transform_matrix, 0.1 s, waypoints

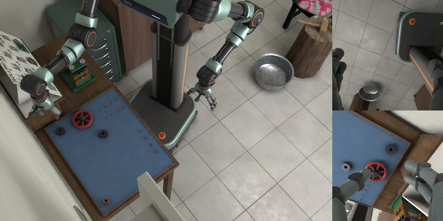R 611 -172 1032, 0 0 -100, 17 -99 0, 52, tips 0 -35 146, 12 34 147, -12 34 147. L 93 311 835, 0 0 -100, 0 -100 0, 126, tips 0 75 145, 12 -74 147, -12 -74 147. Base. Camera 964 606 2446, -40 -23 -89, -53 85 2
right matrix: 0.986 0.169 -0.001 0.611 0.169 -0.986 -0.002 -0.172 -0.001 0.002 -1.000 1.032; gripper: 0.052; thumb: 0.000 -0.035 0.146; index: 0.012 0.034 0.147; middle: -0.012 0.034 0.147
left matrix: 1.000 0.000 -0.002 0.093 0.000 -1.000 -0.001 0.311 -0.002 0.001 -1.000 0.835; gripper: 0.126; thumb: 0.000 0.075 0.145; index: 0.012 -0.074 0.147; middle: -0.012 -0.074 0.147
base: 0.000 0.000 0.000

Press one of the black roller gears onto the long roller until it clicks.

right matrix: 0.986 0.166 -0.004 0.610 0.166 -0.986 0.006 -0.172 -0.003 -0.007 -1.000 1.031; thumb: 0.000 -0.036 0.146
left matrix: 1.000 0.000 -0.001 0.093 0.000 -1.000 0.000 0.311 -0.001 0.000 -1.000 0.835
